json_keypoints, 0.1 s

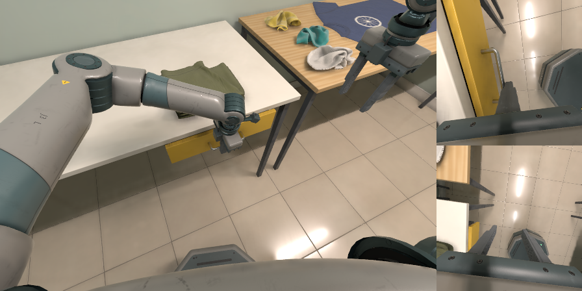R 507 -451 972, 0 0 -100, -96 -28 0, 70. L 544 -81 716, 15 5 -99, -95 -27 -16, 0. Base. Head -7 55. Camera 126 -11 1355, 57 -7 -82, -12 -99 0
{"right": {"points": [507.5, -450.5, 1091.9, 550.5, -438.2, 971.7, 463.6, -463.3, 972.1]}, "left": {"points": [526.5, -87.7, 834.7, 534.9, -84.2, 714.6, 553.9, -78.7, 717.8]}, "base": [0.0, 0.0, 0.000], "head": [-0.121, 0.959]}

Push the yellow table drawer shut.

{"right": {"points": [507.9, -450.7, 1091.7, 550.9, -438.4, 971.5, 464.0, -463.5, 971.9]}, "left": {"points": [534.9, -86.9, 835.5, 544.7, -84.0, 715.5, 563.7, -78.6, 718.8]}, "base": [-0.1, -0.1, 0.000]}
